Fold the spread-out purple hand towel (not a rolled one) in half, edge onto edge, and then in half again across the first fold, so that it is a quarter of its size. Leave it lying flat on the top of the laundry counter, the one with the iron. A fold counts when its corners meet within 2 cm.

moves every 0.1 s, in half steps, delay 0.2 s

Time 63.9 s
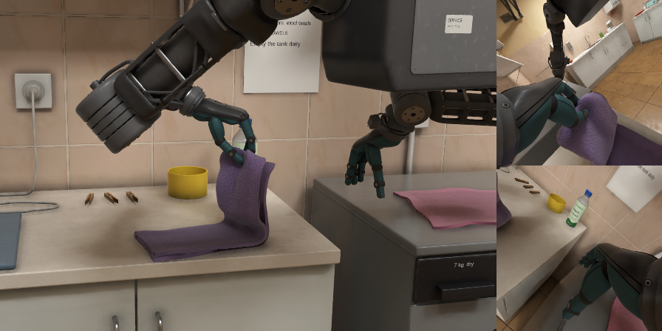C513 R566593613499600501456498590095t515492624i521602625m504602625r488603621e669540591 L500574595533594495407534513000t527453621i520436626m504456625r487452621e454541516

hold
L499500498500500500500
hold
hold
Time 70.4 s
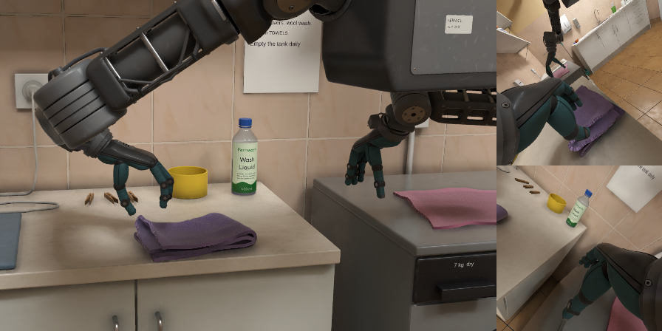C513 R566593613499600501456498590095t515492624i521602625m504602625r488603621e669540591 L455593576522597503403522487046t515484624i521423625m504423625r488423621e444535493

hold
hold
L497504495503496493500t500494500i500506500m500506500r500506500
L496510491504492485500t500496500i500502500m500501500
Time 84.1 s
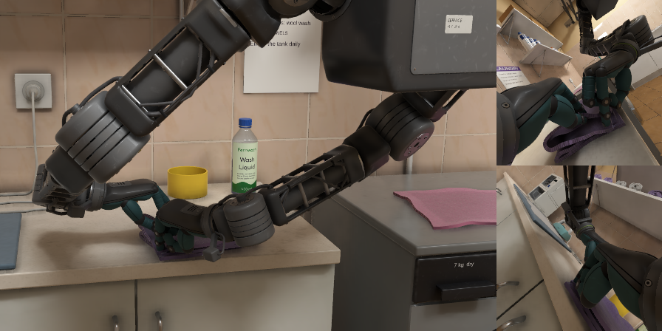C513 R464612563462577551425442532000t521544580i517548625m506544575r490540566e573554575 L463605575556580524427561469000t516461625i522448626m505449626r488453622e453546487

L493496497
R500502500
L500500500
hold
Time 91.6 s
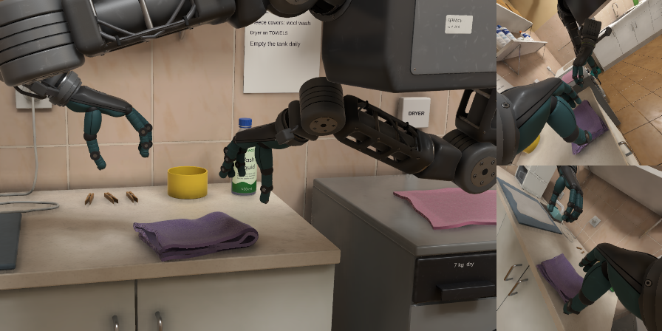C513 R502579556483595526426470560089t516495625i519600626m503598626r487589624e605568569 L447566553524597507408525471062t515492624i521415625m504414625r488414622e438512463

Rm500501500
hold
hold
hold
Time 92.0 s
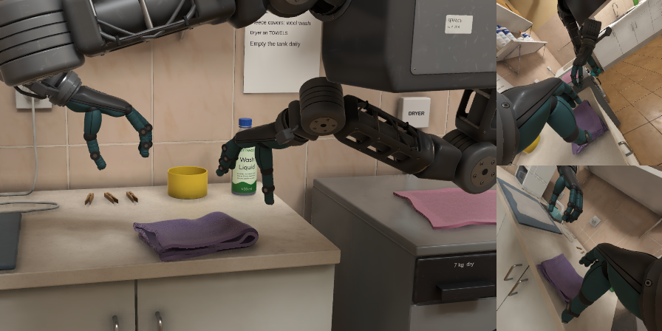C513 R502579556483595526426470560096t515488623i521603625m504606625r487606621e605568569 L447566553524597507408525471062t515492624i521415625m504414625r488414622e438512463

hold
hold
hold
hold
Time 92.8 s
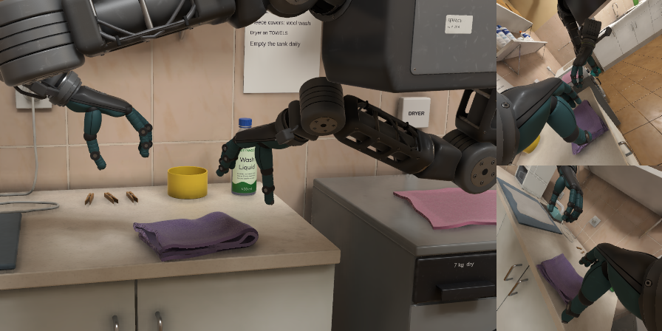C513 R502579556483595526426470560096t515488623i521603625m504606626r487606621e605568569 L447566553524597507408525471062t515492624i521415625m504414625r488414622e438512463

done
